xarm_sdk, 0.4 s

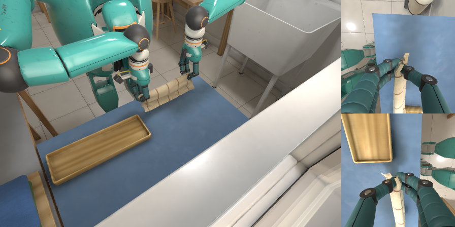R 325 -38 88, -1 -1 -100, -100 1 1, 0, tips 0 -8 146, 12 4 147, -12 4 147. L 320 183 90, 0 0 -100, 100 1 0, 0, tips 0 9 145, 12 -3 147, -12 -4 146. Base. Camera 775 -249 615, -49 38 -78, 57 82 5
right.set_servo_cartesian([324.8, -38.0, 88.4, 179.2, -0.7, -90.6])
right.set_gripper_position(0)
right.move_thumb(0.0, -8.1, 145.8)
right.move_index(11.5, 3.9, 146.8)
right.move_middle(-11.5, 4.5, 147.1)
left.set_servo_cartesian([319.8, 182.6, 90.5, -179.9, 0.0, 90.5])
left.set_gripper_position(0)
left.move_thumb(0.0, 8.7, 145.4)
left.move_index(11.5, -2.9, 147.4)
left.move_middle(-11.5, -3.6, 145.7)
base.move(0.0, 0.0, 0.0)

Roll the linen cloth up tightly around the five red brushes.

right.set_servo_cartesian([313.5, -115.1, 88.4, 175.6, -0.3, -91.3])
right.set_gripper_position(2)
right.move_thumb(0.0, 5.2, 139.4)
right.move_index(11.5, -6.4, 141.8)
right.move_middle(-11.5, -6.0, 142.5)
left.set_servo_cartesian([312.2, 104.7, 90.2, -175.8, 0.1, 90.0])
left.move_thumb(0.0, -4.4, 139.4)
left.move_index(11.5, 9.1, 141.4)
left.move_middle(-11.5, 4.0, 142.6)
